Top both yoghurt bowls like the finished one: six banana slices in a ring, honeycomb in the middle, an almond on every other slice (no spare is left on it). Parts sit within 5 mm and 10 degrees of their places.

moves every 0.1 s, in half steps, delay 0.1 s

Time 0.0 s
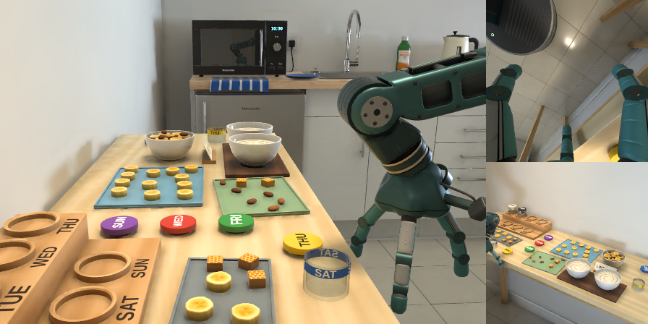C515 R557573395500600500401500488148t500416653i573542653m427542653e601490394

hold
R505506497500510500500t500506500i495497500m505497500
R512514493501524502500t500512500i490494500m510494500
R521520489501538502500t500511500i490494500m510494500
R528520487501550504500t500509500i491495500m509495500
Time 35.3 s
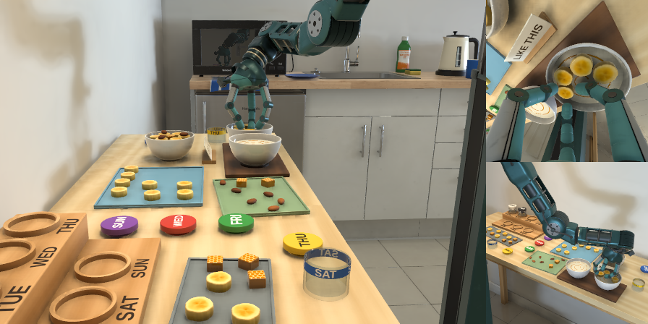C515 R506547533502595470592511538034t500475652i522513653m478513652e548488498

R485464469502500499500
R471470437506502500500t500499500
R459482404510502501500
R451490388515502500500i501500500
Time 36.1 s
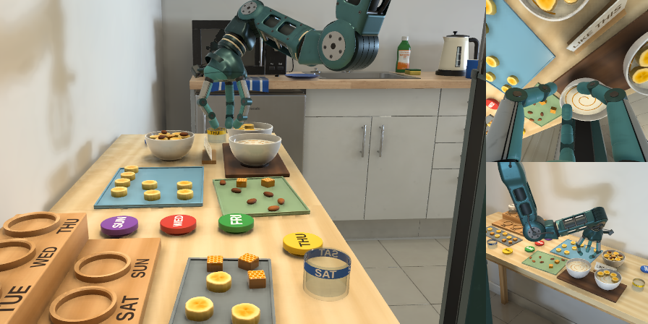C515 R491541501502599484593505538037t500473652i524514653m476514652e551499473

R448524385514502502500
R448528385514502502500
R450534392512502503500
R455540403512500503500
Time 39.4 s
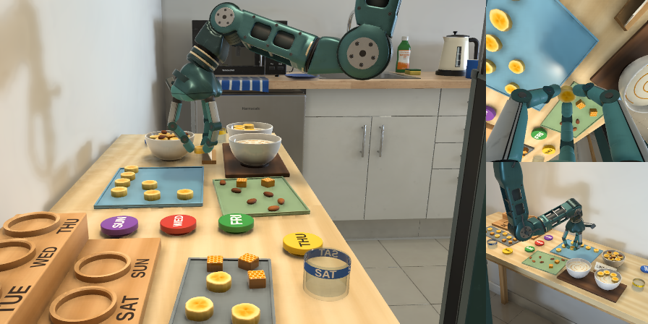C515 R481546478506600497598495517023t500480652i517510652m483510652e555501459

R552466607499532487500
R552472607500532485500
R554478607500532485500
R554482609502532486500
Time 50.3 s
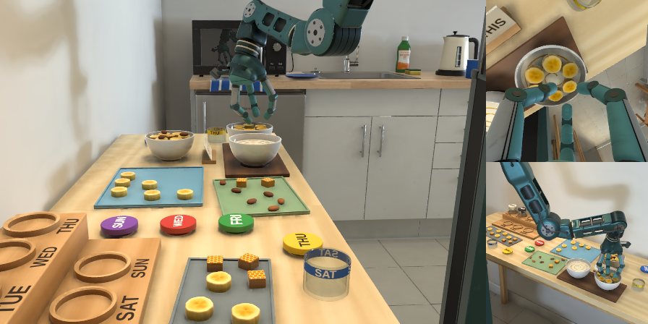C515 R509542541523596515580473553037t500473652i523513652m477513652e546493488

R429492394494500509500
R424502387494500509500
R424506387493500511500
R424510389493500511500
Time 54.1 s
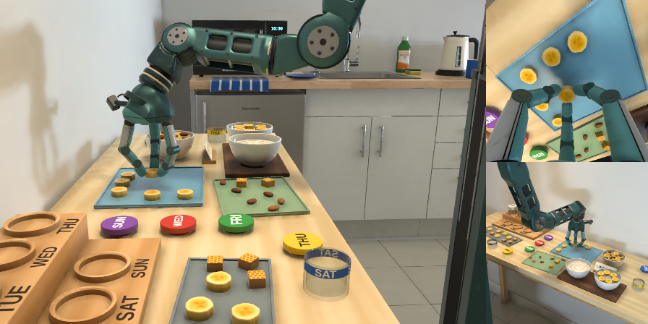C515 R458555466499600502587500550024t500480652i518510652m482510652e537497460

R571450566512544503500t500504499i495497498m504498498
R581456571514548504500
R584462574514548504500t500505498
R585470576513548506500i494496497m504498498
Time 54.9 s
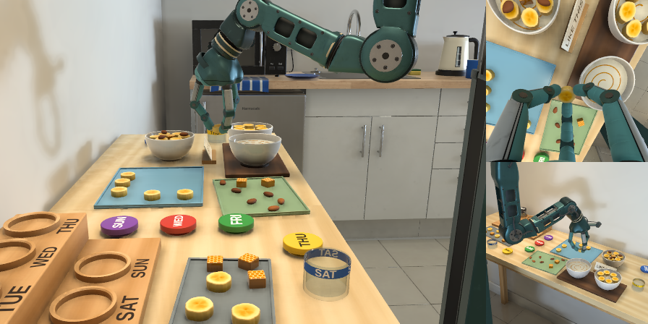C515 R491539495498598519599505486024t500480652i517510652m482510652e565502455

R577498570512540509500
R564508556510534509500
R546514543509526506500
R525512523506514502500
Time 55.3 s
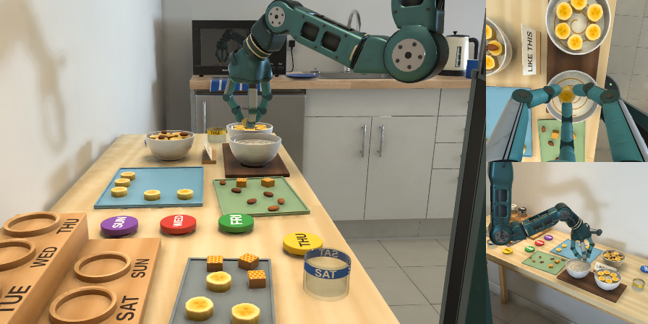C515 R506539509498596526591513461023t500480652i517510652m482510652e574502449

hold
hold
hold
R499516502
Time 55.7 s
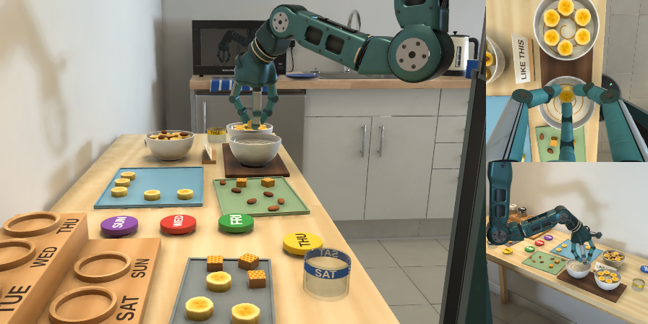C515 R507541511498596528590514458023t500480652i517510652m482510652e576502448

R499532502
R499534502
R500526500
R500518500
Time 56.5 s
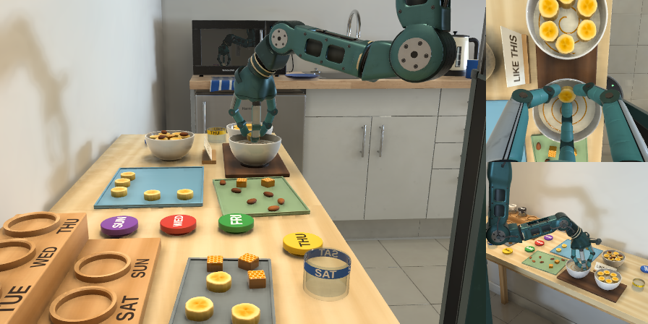C515 R507548511498596528590514458024t500479653i518510653m482510652e576501447

Rt500498500i502501500m498501500
Rt500498500m498501500
hold
Rt500498500i501501500
R500496500t500498500i502501500m499501501
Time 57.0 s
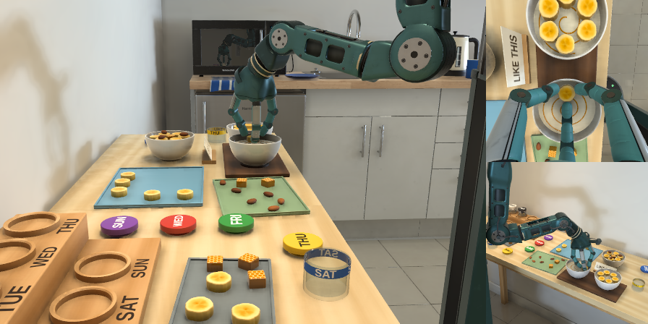C515 R507548511498596528590514458029t500477653i520511653m480512652e576501447

R500482500t500498500i502501500m498501501
R497468495500498500500i502501500
R483466469497486497500t500498500i502501500m498501500
R465472437492470492500i502501500m498501500
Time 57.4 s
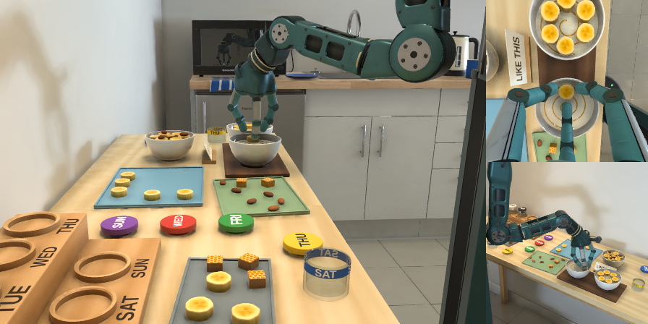C515 R507545510498596528590514458033t500475653i522513653m478512653e576501447

R448486408487456488500
R440500391485448488500
R438512384485444488500
R436520382484444490500
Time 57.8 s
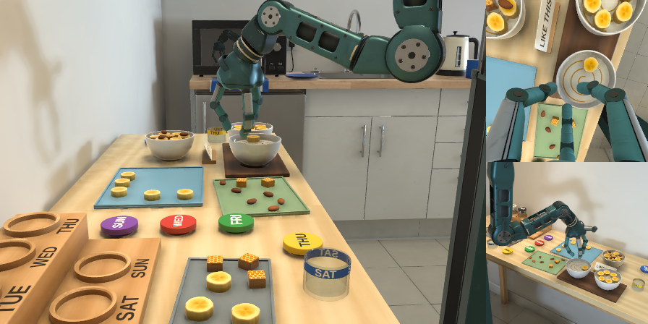C515 R498541493498598521599505484037t500473653i523514653m477513653e574502451

R436526382484444492500
R438530382483444493500
R440534389483446493500
R446538401483450495500
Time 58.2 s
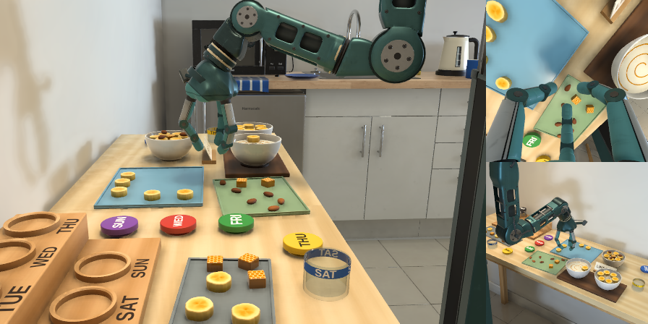C515 R485546469499599510597498524037t500473653i524514653m477514653e566502455

R455538420486458498500
R468534440490468499500
R484520467494482500500
R495508488496494501500
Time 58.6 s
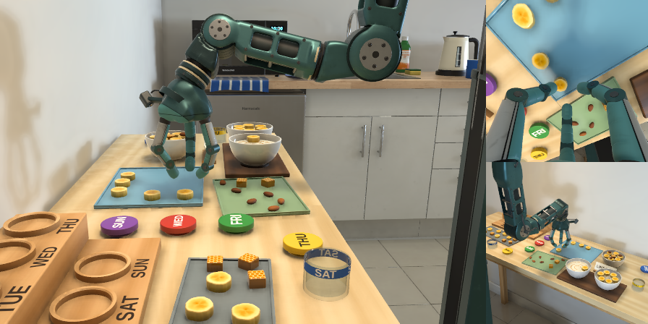C515 R475554451500600502585499552037t500473653i524514653m477514653e556502455

R500502500
hold
hold
hold
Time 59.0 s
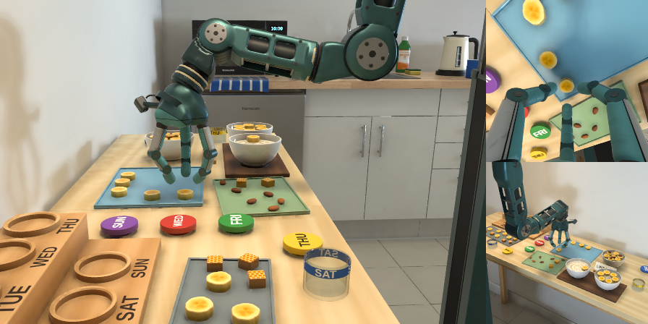C515 R475555450500600500584500555037t500473653i524514653m477514653e555501455

R500516500
R501530498
R502534499
R500526500t500502499i499499499m502499499
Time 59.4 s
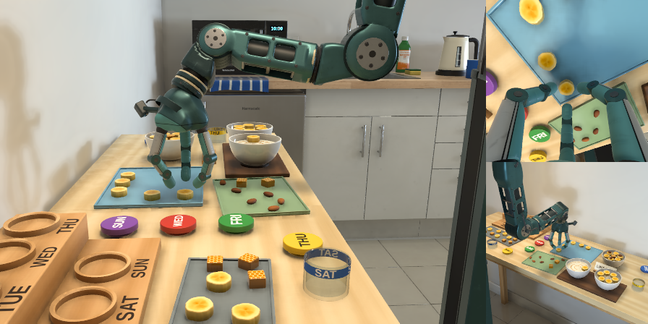C515 R475558450500600500584500555037t500473653i524514653m477514653e555501455

R500518500i498499500m501499500
R500510500t500504500i497498500m503498500
R500504500t500505500i496498500m504498500
R500502500i496497500m505497500
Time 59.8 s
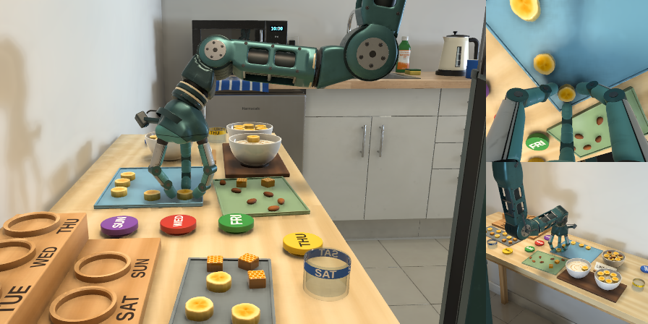C515 R475562450500600500584500555034t500475652i522513653m478513653e555501455

Rt500505500i496497500m505497500
Rt500504500i496498500m504498500
Rt500502499i497498498m503498498
R500498500t500503498i494497497m506497497
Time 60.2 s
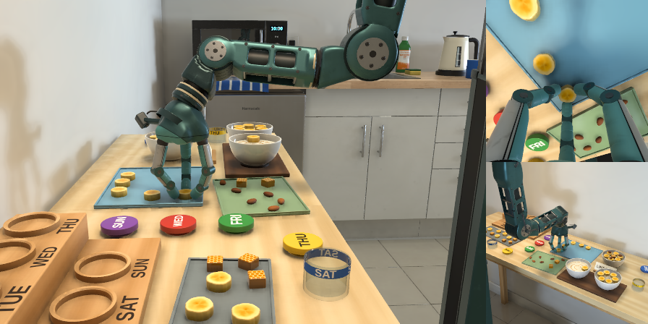C515 R475562450500600500584500555025t500480653i519511653m482510653e555501455

R500484500
R501466504
R512452524501500504500
R525444548504500507500
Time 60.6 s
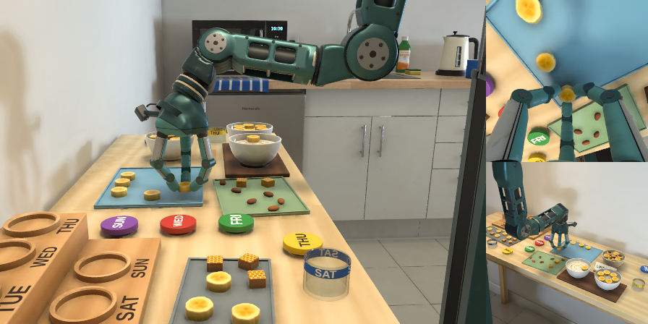C515 R475557450500600500584500555024t500480652i518510652m483510652e556502455

R538444576506500510500i496498498
R545446595507500512500
R550454606507498514500
R551460611509498515500
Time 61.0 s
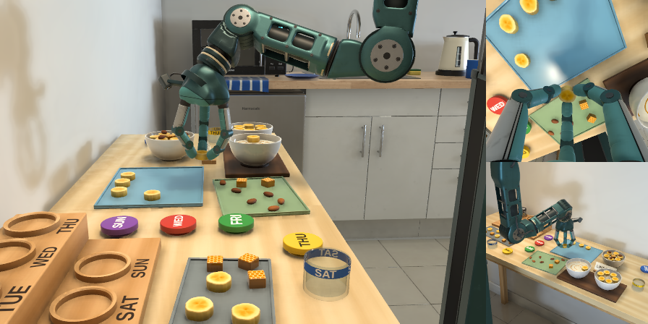C515 R483546467491600504583505555023t500480652i518510652m483510652e564502455

R553468611509500513500
R553476611507500512500
R552484609507500512500
R547492603508500510500
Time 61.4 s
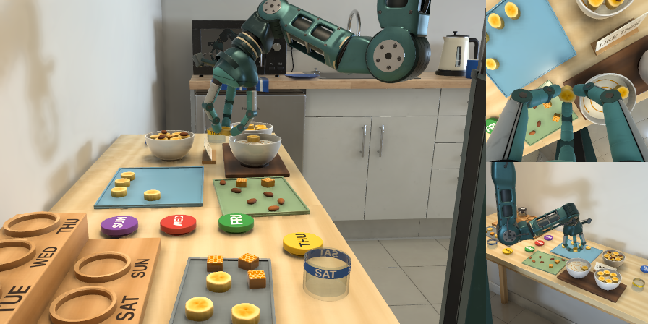C515 R494539490481598508582512556023t500480652i517510652m483510652e568502454

R539504587506500508500
R528512565504500507500
R516510535503500503500
R505504512
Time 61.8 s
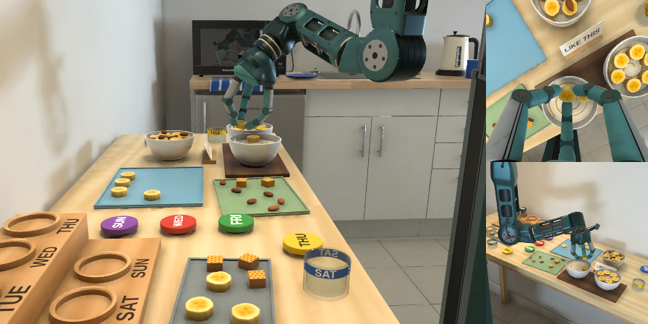C515 R501540506474596512581515556023t500480652i517510652m483510652e566502456

hold
hold
R499516498
R499532498
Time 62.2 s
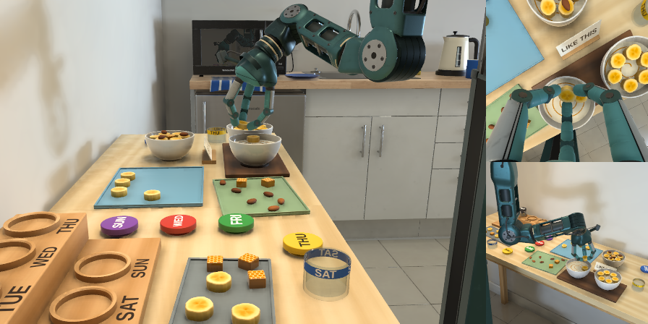C515 R501541507475596512581514556023t500480652i517510652m483510652e566502456

R501536498
R500526500
R500518500
R500510500i498498499m503498498
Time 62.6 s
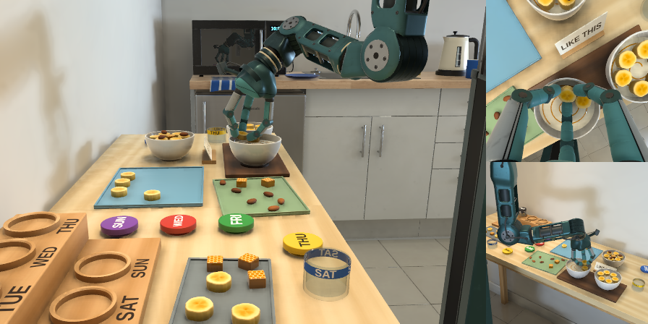C515 R501547507475596512581514556023t500480652i517510652m483510652e567502455

R501504498t500501500i499499500m501499500
Rt500499500i501500500m499500500
R500500500t500498500i501501500m499501500
Rt500498500i502501500m498501500
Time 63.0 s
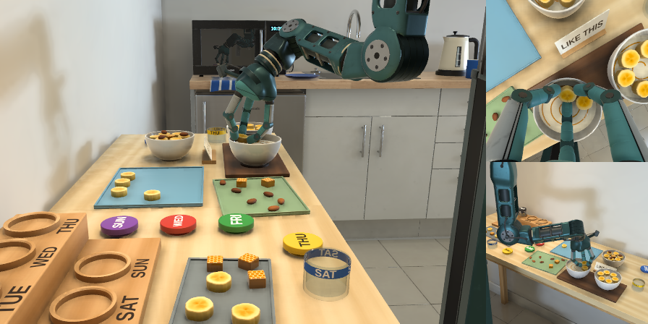C515 R501548506475596512581514556025t500479652i518511652m482510653e567502455

Rt500498500i502501500m498501500
Rt500498500m498501500
Rm498501500
R500496500t500497500i502501500m497502500
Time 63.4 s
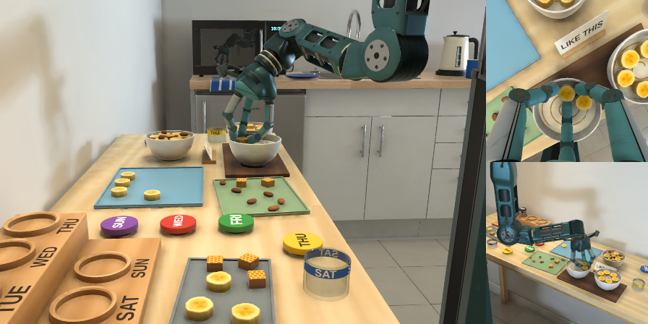C515 R501548506475596512581514556030t500477652i520512652m480512652e567502455

R500482500i502501500
R497468495t500497500i503502500
R482466475499500498500m498501500
R464474449498502493500
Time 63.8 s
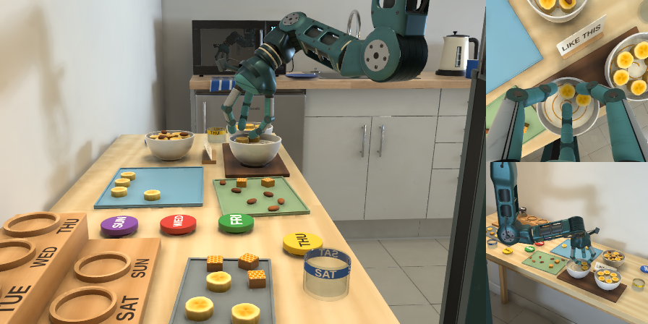C515 R501544506475596513581514556035t500474652i522513652m477513653e567502455

R447488426494504490500
R436500413492504490500
R431508407492502490500
R432514405494502490500
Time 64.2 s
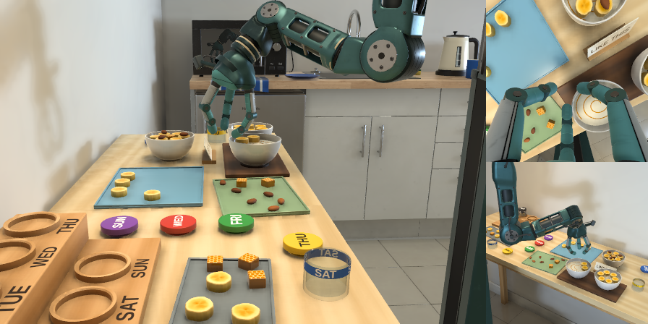C515 R490542490482598509584510554038t500473652i524514652m476514653e566502455

R431518407494504490500
R433522408492504490500
R433524408492504490500
R435526410492502490500
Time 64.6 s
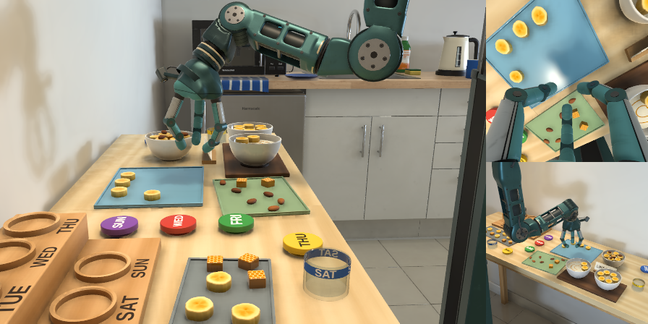C515 R476546470491599505585505552038t500473652i524514652m476514653e560502457

R436528415494502490500
R442530421494504492500
R455530436494504492500
R467526452495502495500
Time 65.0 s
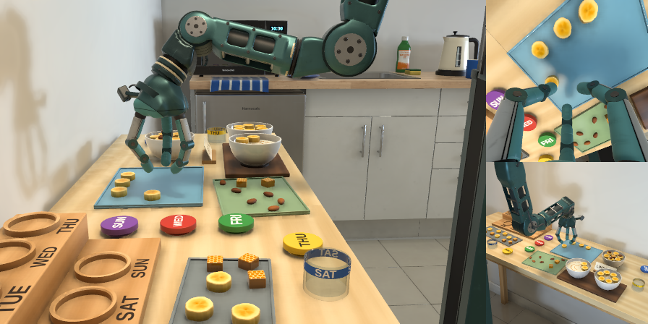C515 R463552453498600502587501549038t500473652i524514652m476514653e547500456

R482514475
hold
hold
hold
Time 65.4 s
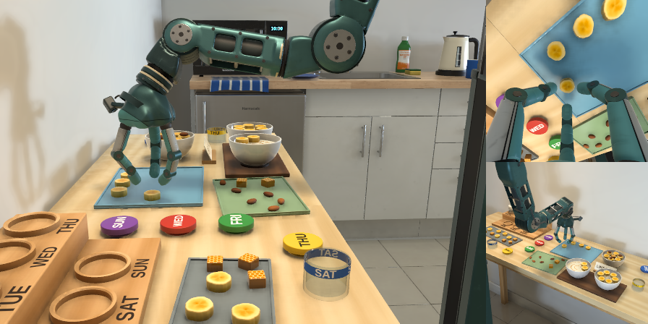C515 R460555448500600500587500549038t500473652i524514652m476514653e541498455

hold
hold
R500516500
R500530500
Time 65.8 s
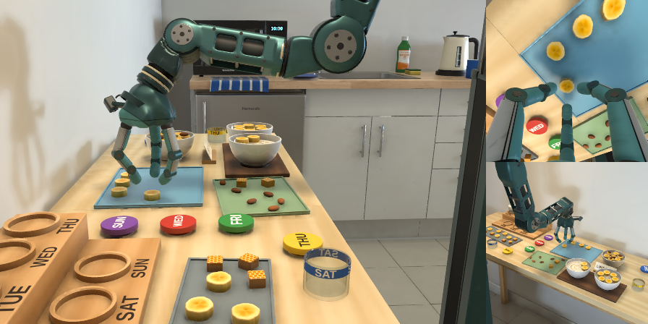C515 R460555448500600500587500549038t500473652i524514652m476514653e542498455

R500534500
R500528500t500502500i498499500m502499500
R500518500t500503499i496498499m504497499
R500510500t500502500i499499500m502499500
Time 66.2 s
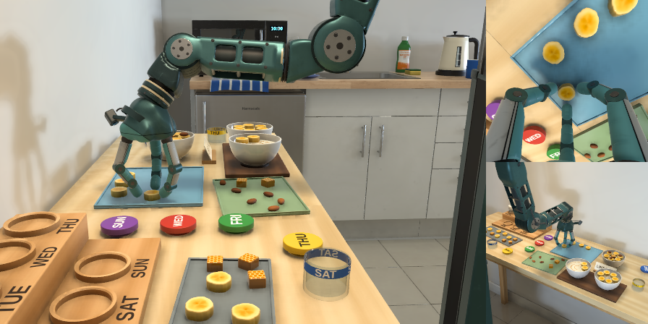C515 R460561448500600500587500549036t500474652i523513652m477513652e541498455

Rt500504500i496498500m504498500
Rm504498501
R500500500t500504500m504498500
Rt500504500i496498500m505497500
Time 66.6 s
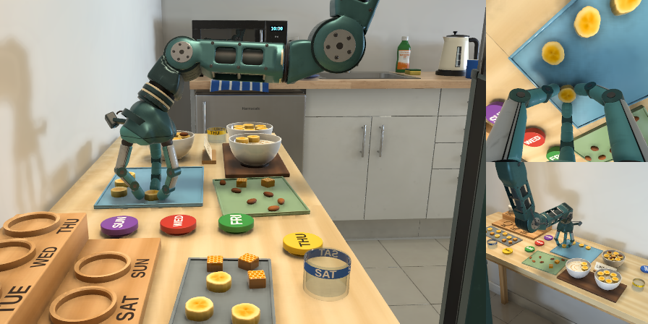C515 R460562448500600500587500549027t500478652i519511652m481511653e541498455

Rt500502500m501499499
Ri498499499m503498498
Rt500504498i495497497m507496496
R500498500t500503499i497498498m505497498
R500484500
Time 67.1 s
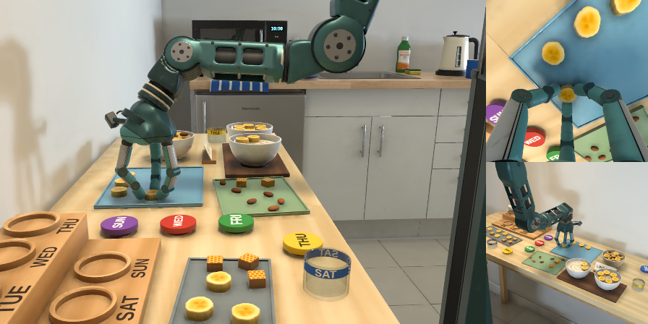C515 R460562448500600500587500549024t500479653i518510652m482510652e541498455

R503466505500502500500
R517452521497514503500
R538444545494530507500
R560442570492542508500
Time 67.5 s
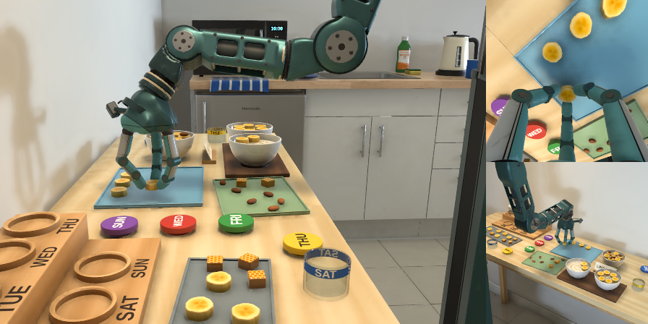C515 R461556450499600500589501546024t500479653i518510652m483510652e543499456

R574444588489550510500t500503498
R582452598487552509500i496498498m505497498
R583460601487552509500t500504498
R583470601486552507500
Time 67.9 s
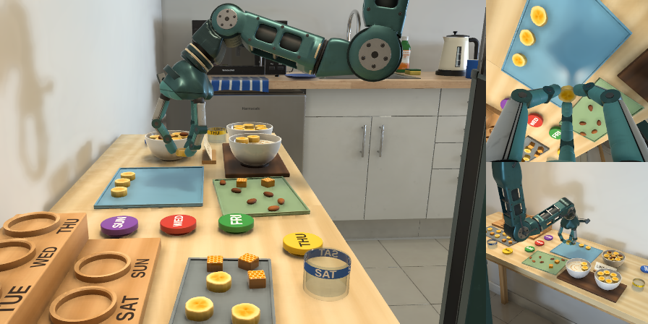C515 R475544467490599493599510514023t500480652i518510652m483510652e560502456

R583476603484552506500
R580484598484550506500
R577494593484546504500
R563506577487538503500
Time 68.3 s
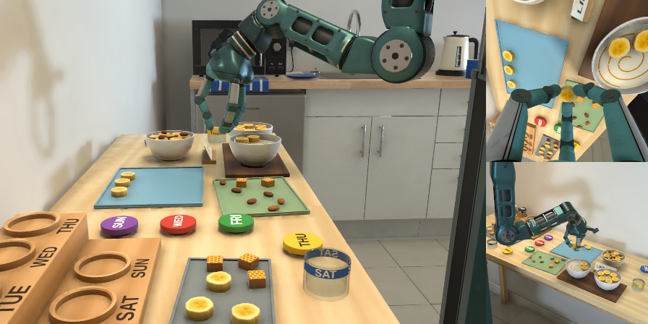C515 R492539487481597487596516476023t500480652i517510652m483510652e571502452

R547514558491530502500
R526512534496516499500
Rt500503499i497498499m504497498
Rt500502499i498498499m503498498
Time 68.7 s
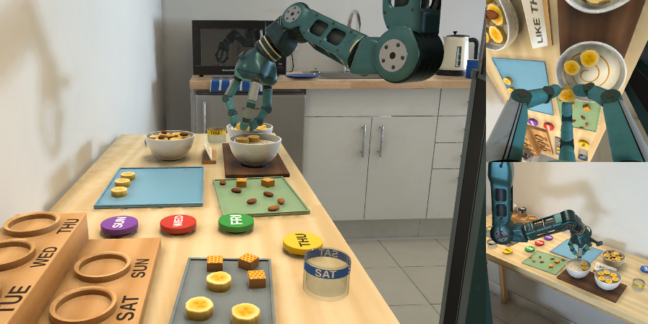C515 R502540499476596484588515455023t500480652i517510652m483510652e571502449

Rm503498499
R500502500i498498499m503498499
R500516500i498498499
R498530499
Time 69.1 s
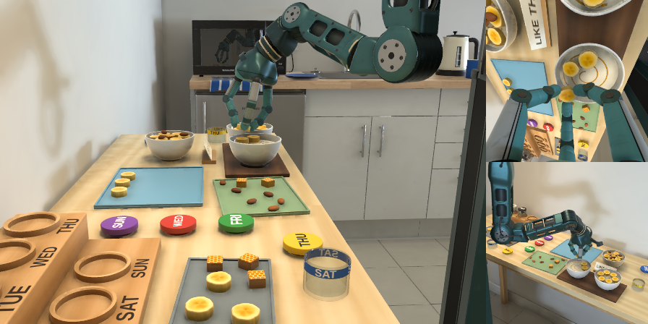C515 R502541499477596484588514455023t500480652i517510652m483510652e571502450

R499534498
R501528498
R500518500
R500510500i498499499m502498499
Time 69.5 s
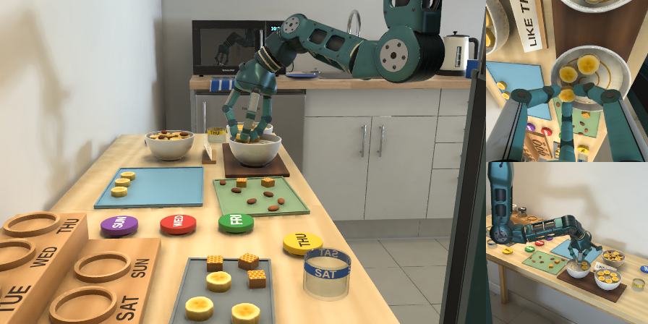C515 R502547499477596484588514455023t500480652i517510652m483510652e572502449

Rt500501500i499500500m501499500
Rt500499500i501500500m499500500
Rt500498500i501501500m499501500
Rt500498500i502501500m498501500
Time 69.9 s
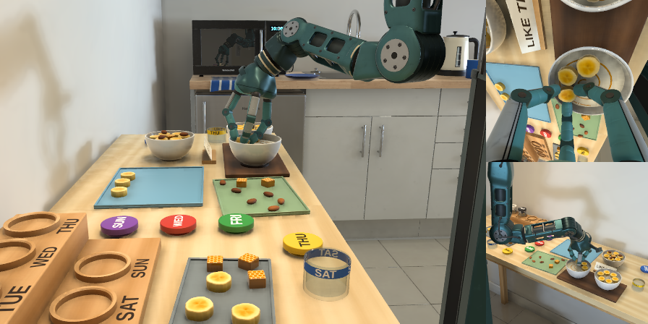C515 R502548499477596484588514455024t500479652i518510652m482510653e572502449

Rt500498500i502501500m498501500
Rm497502500
Rt500499500
R500498500t500497501i503501501m497502500
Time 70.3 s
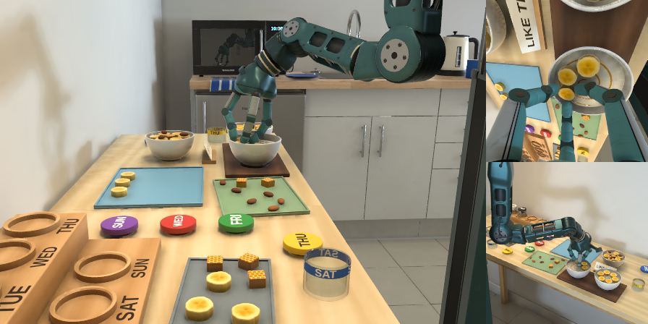C515 R502548499477596484588514455029t500477652i520512652m480511653e572502449

R500482500
R497468497t500497500i503502500m498501499
R476466481504490499500i502501500m499501500
R449474460509478498500
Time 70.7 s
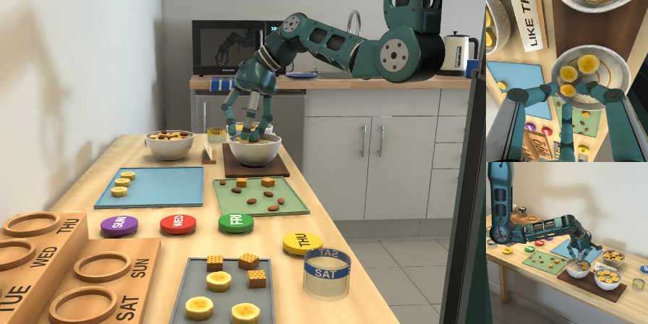C515 R501545499477596485588514455035t500474653i522513653m477513652e571502449

R425486441512468495500
R409498430514466495500
R404508425512466493500
R405514423512466493500
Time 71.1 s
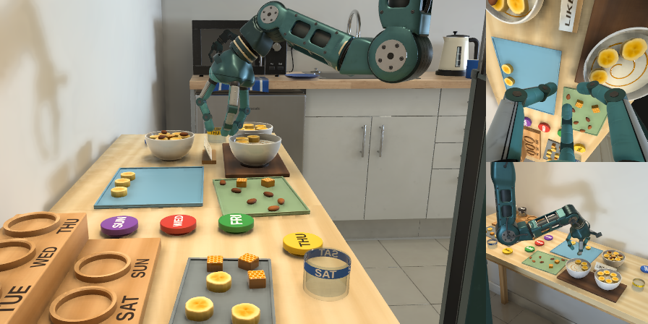C515 R488541488482598488596514474037t500473652i523513652m477514653e568502454

R406518424510468492500
R406522424510472494500
R404524425508474492500
R408526426508476492500
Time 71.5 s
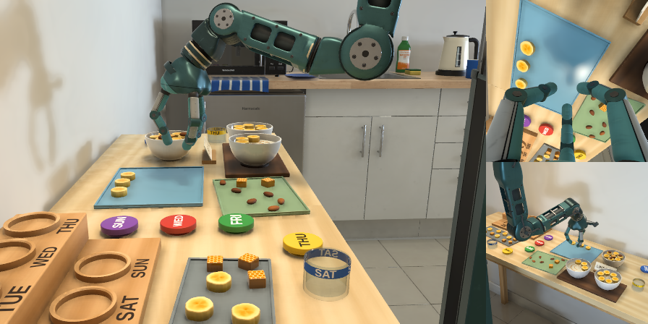C515 R468545472490599494600509498037t500473652i523513652m477514653e554501458

R411528429506478491500
R419532437506482493500
R435530450505486495500
R454526463503490497500
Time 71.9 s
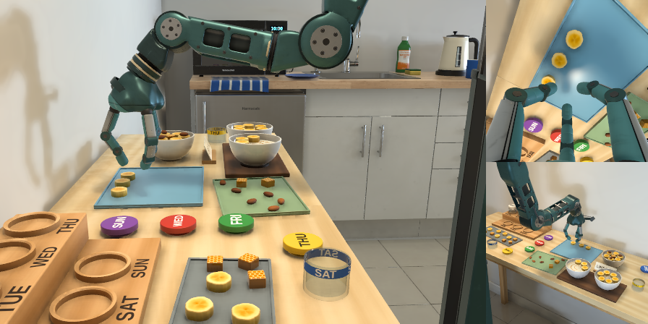C515 R450551458498600498599502514037t500473652i523513652m477514653e534496457

R474514481501494498500
R491504494500498500500
hold
hold
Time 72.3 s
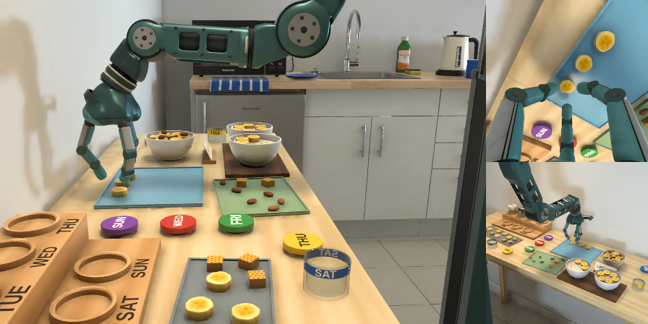C515 R443555453501600500598499519037t500473652i523513652m477514653e526492455

R499516502
R500530500
R500534500
R500528500t500502500i499499500m502499500
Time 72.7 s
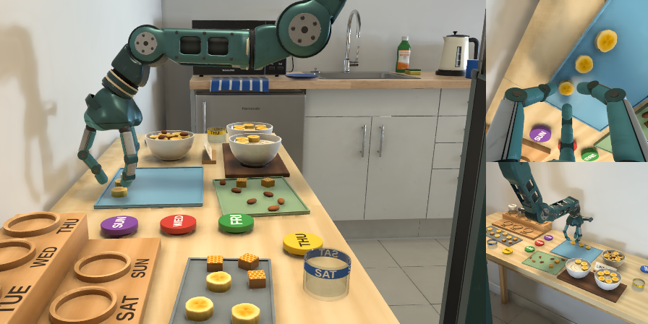C515 R444558453500600500598500519037t500473652i523513652m477514653e526492455

R500518500t500503499i496498498m505497498
R500510500t500501500i498499500m502499500
Rt500504500i496498500m504498500
Rt500503501
